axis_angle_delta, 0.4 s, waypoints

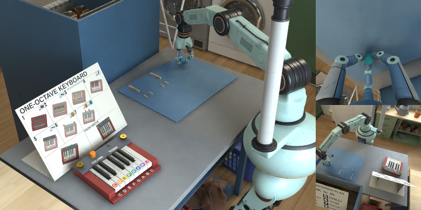R 671 -180 36, 0 0 -100, 83 55 0, 14, tips 0 -15 145, 13 8 146, -14 7 145. Base. Camera -584 1279 1140, 57 -58 -59, -71 -71 1

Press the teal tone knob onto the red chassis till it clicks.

position: 0.0 0.0 1.9; rotation: -0.03 1.00 0.00 0.6; gripper: 1.3; thumb: 0.0 2.3 -1.4; index: -3.0 -1.8 -2.3; middle: 2.8 -1.6 -2.1
base: 0.0 0.0 0.0
